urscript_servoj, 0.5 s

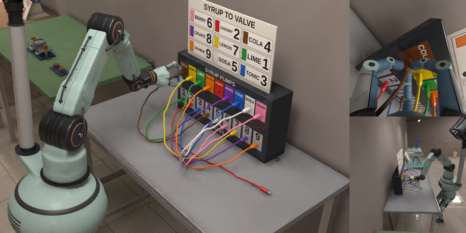R joints -29 38 110 35 -56 42, 648 230 202, 98 0 -21, 10 -87 49, 14, tips 0 -17 133, 13 8 133, -12 7 133. Torso joints 305. Base. Camera -477 -1204 1101, 52 68 -52, 79 -61 0
servoj([-0.5020, 0.6606, 1.9113, 0.6158, -0.9746, 0.7277])
rq_move(229)
set_thumb([0.000, -0.017, 0.133])
set_index([0.013, 0.008, 0.133])
set_middle([-0.012, 0.007, 0.133])
set_torso([0.305])
set_base([0.000, 0.000, 0.0000])

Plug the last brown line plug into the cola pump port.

servoj([-0.4959, 0.6681, 1.8923, 0.6138, -0.9626, 0.7228])
rq_move(255)
set_thumb([0.000, -0.010, 0.129])
set_index([0.003, 0.001, 0.126])
set_middle([-0.002, 0.001, 0.125])
set_base([0.000, 0.000, -0.0001])
